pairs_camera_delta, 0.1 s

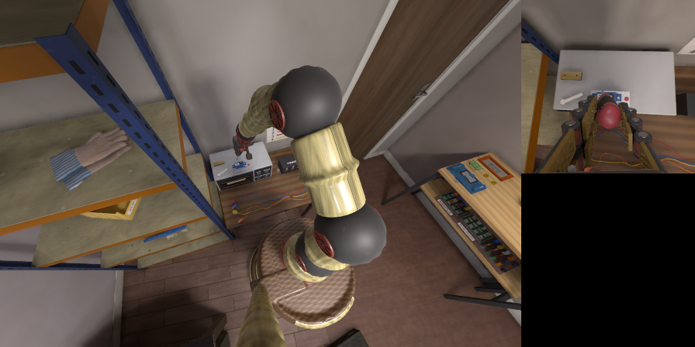R -107 -127 942, -20 14 97, 92 -32 23, 30. Base. Camera 1004, 0 -48 -87

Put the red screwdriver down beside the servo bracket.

position x=+14 y=+12 z=+14 rotation rx=+4.8 ry=-0.5 rz=+3.3 grip=-10 | base forward=-1 left=+0 turn_left=+0.0
